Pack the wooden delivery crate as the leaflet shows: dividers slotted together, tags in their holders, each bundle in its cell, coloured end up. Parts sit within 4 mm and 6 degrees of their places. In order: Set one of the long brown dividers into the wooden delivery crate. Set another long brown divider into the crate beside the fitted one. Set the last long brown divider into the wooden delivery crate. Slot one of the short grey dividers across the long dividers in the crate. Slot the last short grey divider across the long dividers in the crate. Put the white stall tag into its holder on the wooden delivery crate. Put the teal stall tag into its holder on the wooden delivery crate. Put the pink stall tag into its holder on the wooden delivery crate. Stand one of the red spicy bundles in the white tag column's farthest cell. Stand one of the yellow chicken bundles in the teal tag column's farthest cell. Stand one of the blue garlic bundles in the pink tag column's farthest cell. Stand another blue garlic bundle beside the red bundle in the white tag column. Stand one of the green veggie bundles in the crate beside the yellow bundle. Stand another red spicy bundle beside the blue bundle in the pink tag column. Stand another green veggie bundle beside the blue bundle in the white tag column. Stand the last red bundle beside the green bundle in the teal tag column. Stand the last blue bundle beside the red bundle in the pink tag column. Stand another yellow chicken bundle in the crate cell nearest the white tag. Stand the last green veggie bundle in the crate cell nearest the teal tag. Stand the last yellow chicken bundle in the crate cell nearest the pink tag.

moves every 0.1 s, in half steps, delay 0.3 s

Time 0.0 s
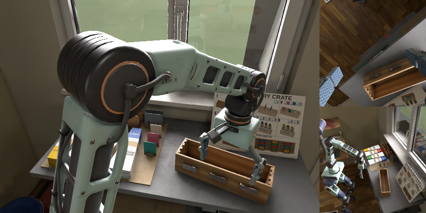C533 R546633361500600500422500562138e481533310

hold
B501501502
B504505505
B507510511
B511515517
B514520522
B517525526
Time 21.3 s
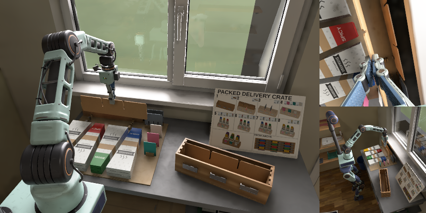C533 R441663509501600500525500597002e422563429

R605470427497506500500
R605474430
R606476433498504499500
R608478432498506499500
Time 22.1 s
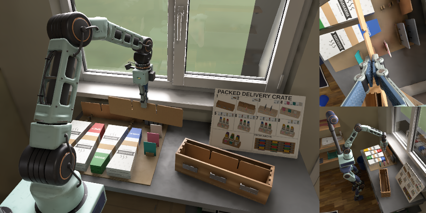C533 R485649476500600499533501595002e438546410

R612490435500506500500
R610492436500504500500
R612494435500506500500
R609498435500506500500
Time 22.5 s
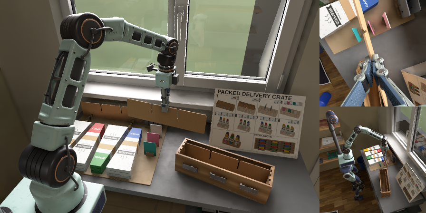C533 R508645461498600499537502593002e448547406

R608500432501506498500
R607502431501506498500
R608508427500506500500
R606516425502506501500
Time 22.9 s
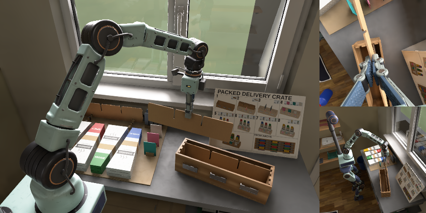C533 R532644447497600499540502591002e461551405

R592534430503506500500
R577548436501504498500
R546556460
R518550486
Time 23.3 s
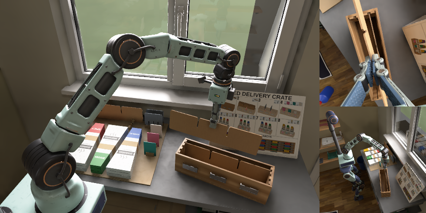C533 R555646431496600500544502590002e477560401

R501528498
hold
R499500502500502500500
hold
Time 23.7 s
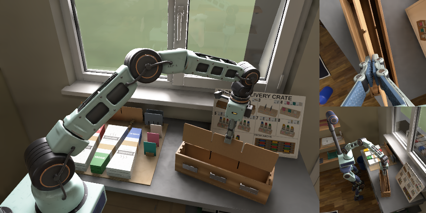C533 R566657421496600501546501589002e486568398

R500500500
hold
hold
hold
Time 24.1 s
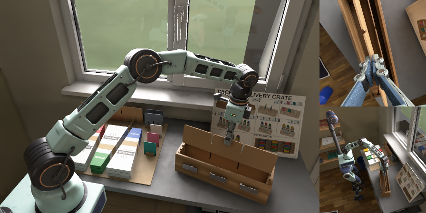C533 R566658422497600500547501589002e486568399

R498500499
hold
hold
hold
R500502500
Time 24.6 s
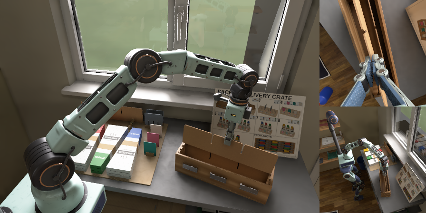C533 R566658421497600500547501588002e486567398

R500506500
R500510500
R500512500
R500512500
R500512500
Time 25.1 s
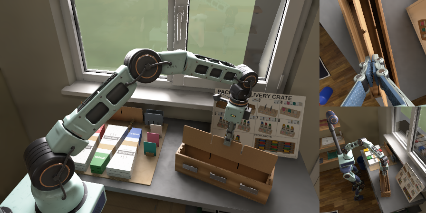C533 R566659421497600500547501589002e486568399

R501508498
R504506498
R503506500500500497500
R499508502498498496500
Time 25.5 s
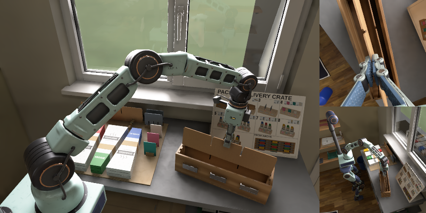C533 R566661421497600500546501589002e486568399

R493508502498500496500
R494510501498500496500
R497508500
R499508502
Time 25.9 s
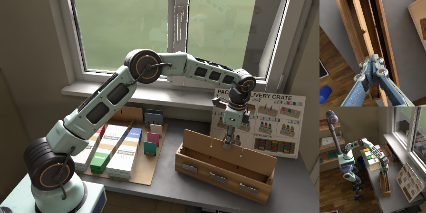C533 R566663421498600500546501589002e486568399

R499510502
R499512502
R500510500
R500506500
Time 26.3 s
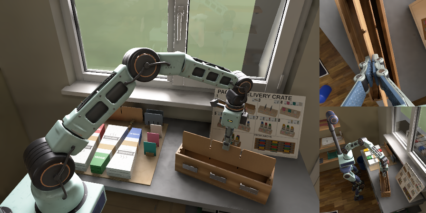C533 R565665421500600499546501589002e485568400

hold
hold
R500510500
R500522500
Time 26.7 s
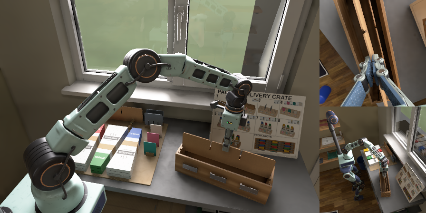C533 R565666421500600499546501589002e485568401

R500530500
R500532500
R500534500
R500536500
R500536500
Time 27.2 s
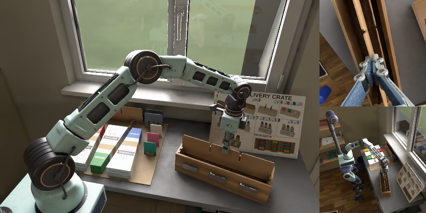C533 R566670421500600499546501589002e486570401

R500534500
R500534500
R500532500
R500526500
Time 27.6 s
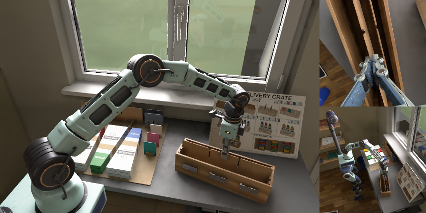C533 R566678421500600499546501589002e488573402

R498518499
R498510499
hold
hold
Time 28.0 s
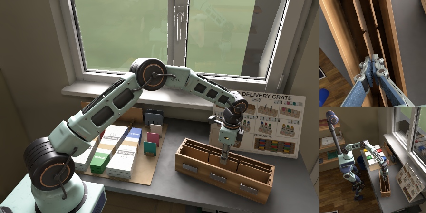C533 R566685421500600499546501589002e489576403

R499500502500500500510
R499500502500500500508
hold
hold
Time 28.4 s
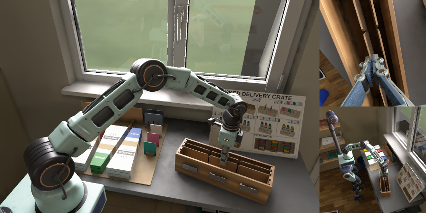C533 R566686421500600499546501589002e490577403

hold
hold
R501470498
R497440500
R474420520500498500500
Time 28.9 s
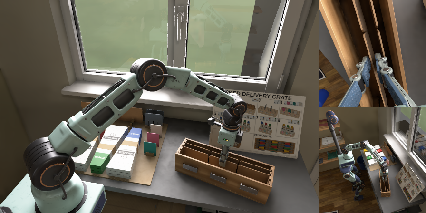C533 R565686421500600499546501589014e490577403

R447420542
R422436561498496499500
R408454570498494499500
R402466574499494502500
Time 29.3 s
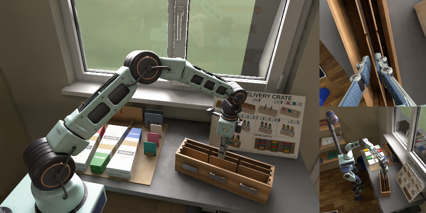C533 R562673424500600500545500589014e486570402

R404472575499496502503
R403478576499496502500
R400480577499494502504
R401482575500494503500
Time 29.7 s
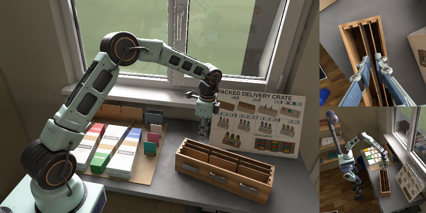C533 R542663440501600499542500591014e470559406

R403482576502494501500
R400484577500494500500
R399486578500494500504
R396488579500494503500
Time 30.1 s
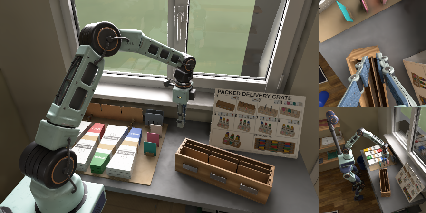C533 R521659457501600499539500592019e457553410

R399488578502494501500
R399490578502494501500
R400490574500494500504
R397492577502494501500
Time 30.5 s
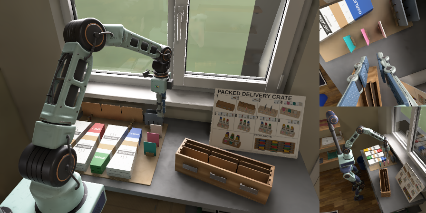C533 R499656474501600499534500594023e446551414

R396494576502494501500
R400498574502494501500
R398498576502494501503
R398502576503494500500
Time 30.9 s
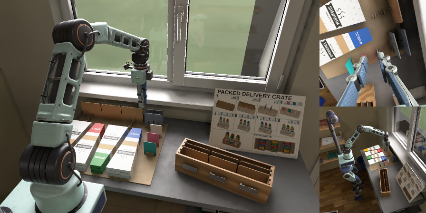C533 R476654491501600500530500595027e436553419

R397506574503494500500
R396512576
R400520577502496501500
R406536572502496501500
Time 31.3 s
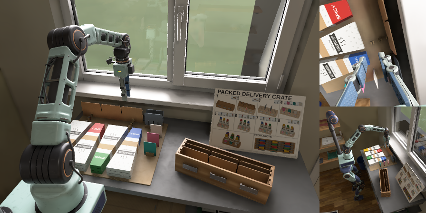C533 R454654508502600501526499597030e428560426

R420550564503496500500
R451556543
R485548519
R501528506
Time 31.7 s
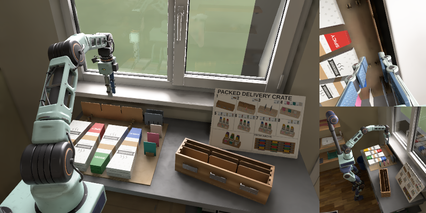C533 R433660524502600501523499597030e421574436

hold
R502500501502500501500
hold
hold
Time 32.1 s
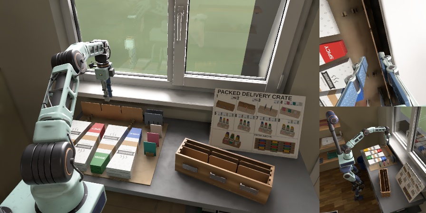C533 R429668528502600502522498598030e419584441

hold
R502512504500500500485
R501528508500498500500
R501548508
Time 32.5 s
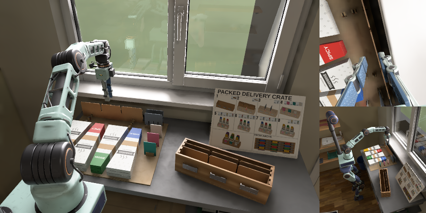C533 R429668529502600502522497598030e419584441

R502560507
R502558504
R500550500
R500538500
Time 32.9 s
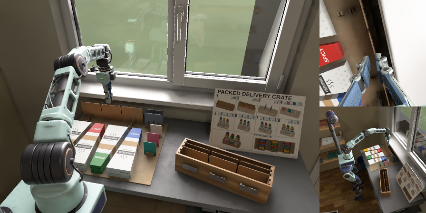C533 R430675530502600502521498598015e420588443

R500528500500500500485
R500514503
R501504506
hold
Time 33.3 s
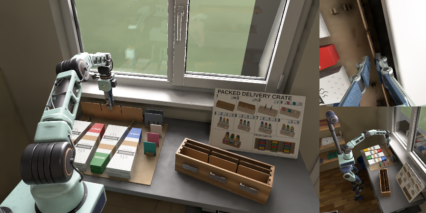C533 R430685530502600502521498598014e420593444

hold
R500472500
R498442499
R499408494
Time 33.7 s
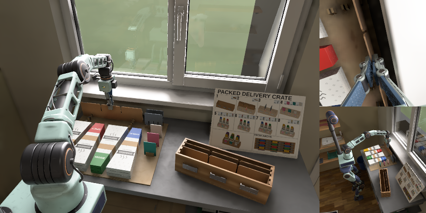C533 R430687531502600502521498598002e420595445

R501390488
R513386477500502500500
R530396465
R558424449497502500500
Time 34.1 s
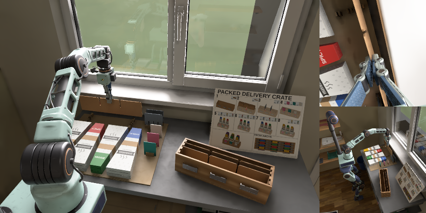C533 R430672530502600502521497598002e420589443

R580448436497504500500
R591466429499504502500
R590474426499504502500
R594480424497504500500
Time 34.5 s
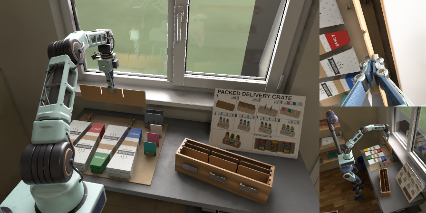C533 R439653521502600502523497597002e421572435

R596482425497506500500
R593484426497506500500
R593488426497504500500
R594490424497504500500
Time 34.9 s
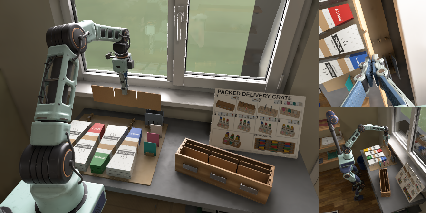C533 R459647504500600502526498596002e428557424

R594490424497506500500
R597490421497506500500
R593492423499506502500
R596492422499506502500
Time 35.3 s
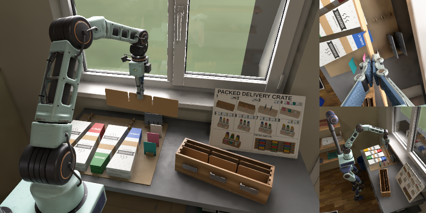C533 R480644487499600501530499595002e436550415

R593494423498506499500
R594496421498506499500
R594496421500506500500
R595498420499506502500
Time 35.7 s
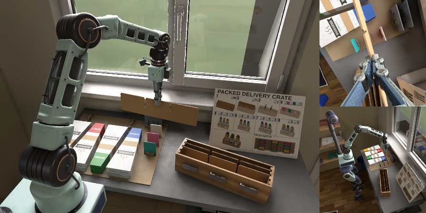C533 R500643470498600501534500594002e444547409

R594500421497506500500
R594500421498506499500
R593502423500506500500
R595506420500506500500
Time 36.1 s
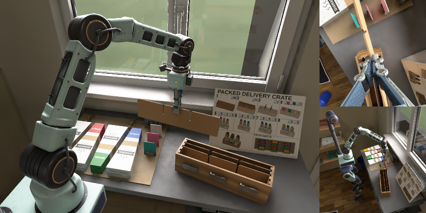C533 R520642452497600500539501592002e452546404

R594512421500506500500
R594516421501506498500
R593524423501504498500
R583538433500504500500
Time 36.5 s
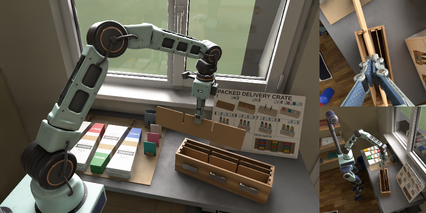C533 R540643435497600500543501591002e463550401

R571552441498504499500
R543556465
R514548488
R500526500
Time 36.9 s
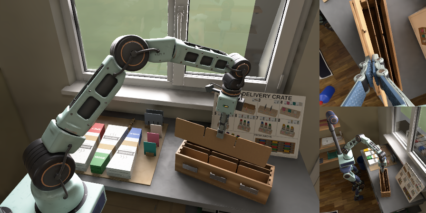C533 R559649419496600500546502589002e478558397

hold
R499500502
hold
hold
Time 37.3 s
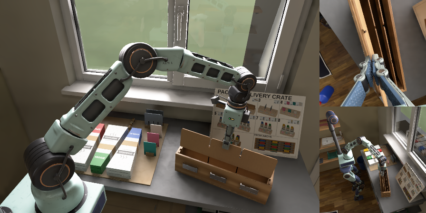C533 R563658416497600500546501589002e483563397

hold
R500500500502500501500
hold
R500500500
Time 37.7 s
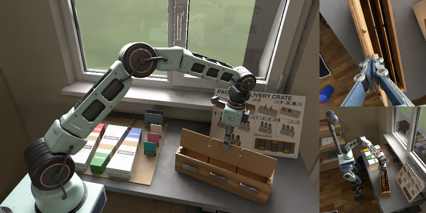C533 R563658416497600500546501589002e483563397

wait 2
R500502500
R500506500
R500510497
R500512497
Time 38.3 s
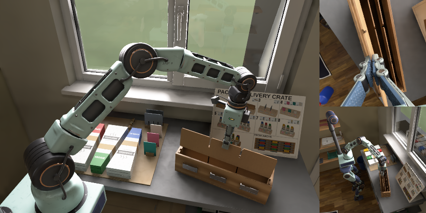C533 R563658416497600501546501589002e483563397

R500512500
R500512500
R502508501
R503504500
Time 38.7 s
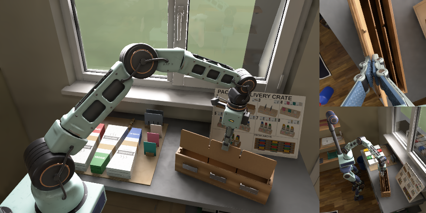C533 R563660416496600501546501589002e483563397

R501504498498500499500
R497508500498500496500
R496510502498500493500
R496510502
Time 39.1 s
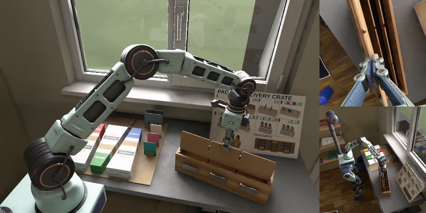C533 R563662416496600501546501589002e484564397

R498508503
R499510502
R499512502
R497512500
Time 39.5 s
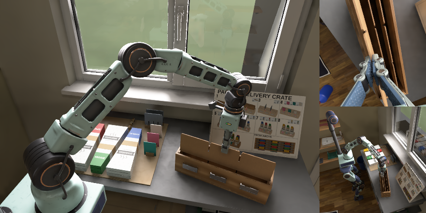C533 R562663416500600499546501589002e482563399

R497510500
hold
R499502502
hold
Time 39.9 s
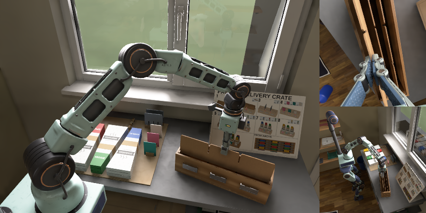C533 R562666416500600499546501589002e482564399

hold
R497510500
R498520499
R500530500
R499534502
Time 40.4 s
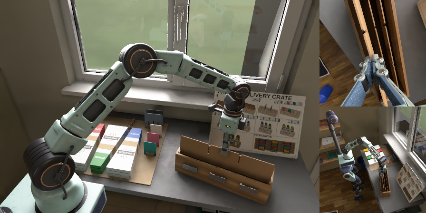C533 R562666416500600499546501589002e483564399

R499536502
R497536500
R499536502
R499536502
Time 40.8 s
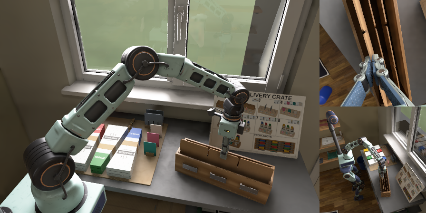C533 R562672416500600499546501589002e484566400

R499534502
R497530500
R497526500
R499522502
